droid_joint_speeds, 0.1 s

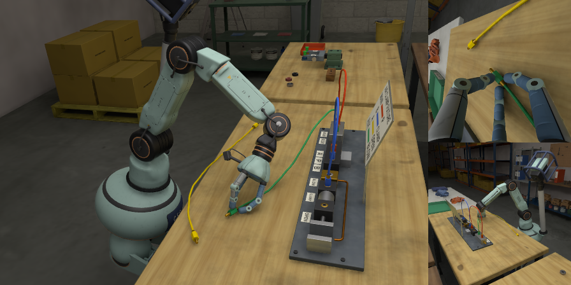R joints 14 11 105 -45 71 -55, 363 -272 18, -33 -65 -68, 30 61 -73, 19, tips 0 -18 147, 16 8 146, -15 8 146. Torso joints 60. Base. Camera 639 -1170 706, -30 84 -46, 95 30 -8

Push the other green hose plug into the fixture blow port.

[0.00, 0.00, 0.00, 0.00, 0.00, 0.00, 0.85, 0.000, 0.000, 0.000, 0.000, 0.000, 0.000, -0.007, 0.009, 0.001, 0.000, 0.000, 0.000, 0.00]
